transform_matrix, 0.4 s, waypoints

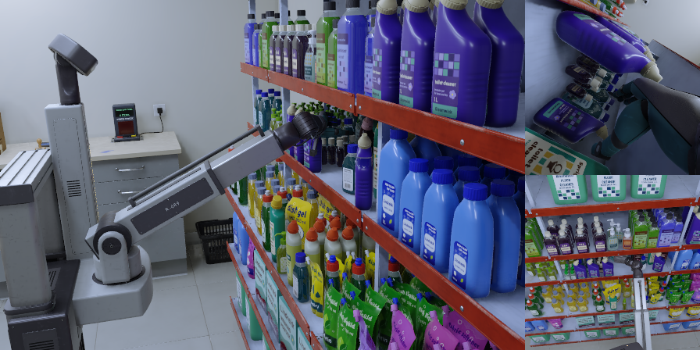R 831 106 480, 97 14 -19, -14 99 0, 93, tips 15 -7 122, 21 103 119, 4 105 123, -12 105 119, -29 102 98. Base. Camera 167 -1564 832, 21 94 -27, 97 -23 -4
matrix: -0.192 -0.139 0.971 0.831 -0.026 0.990 0.137 0.106 -0.981 0.001 -0.194 0.480; gripper: 0.093; thumb: 0.015 -0.007 0.122; index: 0.021 0.103 0.119; middle: 0.004 0.105 0.123; ring: -0.012 0.105 0.119; little: -0.029 0.102 0.098
base: 0.000 0.000 0.000

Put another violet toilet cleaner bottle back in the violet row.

matrix: -0.206 -0.275 0.939 0.749 -0.055 0.961 0.269 0.099 -0.977 0.004 -0.214 0.487; thumb: 0.015 -0.010 0.122; index: 0.021 0.104 0.119; middle: 0.004 0.106 0.123; ring: -0.012 0.106 0.119; little: -0.029 0.101 0.098
